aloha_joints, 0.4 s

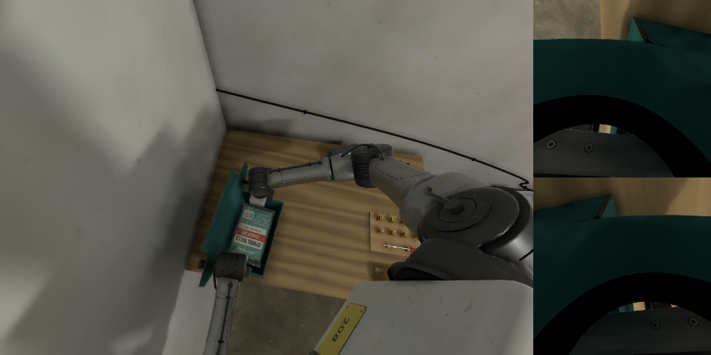R joints 22 37 -59 88 40 -72 19, 406 -248 67, 0 -1 -100, 42 -91 1, 39. L joints 8 7 -57 89 11 -89 81, 295 -10 65, -1 1 -100, 43 -90 -1, 39. Torso joints 611. Base. Head -49 66. Camera 199 -45 917, 27 -31 -91, -75 -66 0
[0.142, 0.121, -0.989, 1.559, 0.184, -1.550, 1.415, 0.42, 0.390, 0.654, -1.029, 1.533, 0.698, -1.256, 0.330, 0.41, 0.611, 0.000, 0.000, 0.000, -0.851, 1.151]

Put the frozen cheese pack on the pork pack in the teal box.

[0.138, 0.126, -0.987, 1.555, 0.182, -1.528, 1.411, 0.43, 0.388, 0.648, -1.030, 1.515, 0.706, -1.240, 0.316, 0.42, 0.611, 0.000, 0.000, 0.000, -0.850, 1.151]
